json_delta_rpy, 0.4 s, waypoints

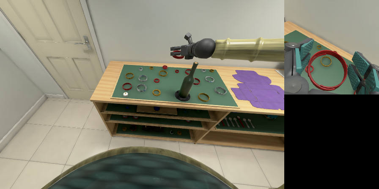R 833 -173 352, 85 28 -46, 31 -95 0, 82. Base. Camera 129 6 688, 67 6 -74, 8 -100 0

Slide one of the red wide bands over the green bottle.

{"arm": {"position": {"x": -53.5, "y": -77.3, "z": 24.5}, "rotation": {"roll": -0.4, "pitch": 0.3, "yaw": -0.3}}}
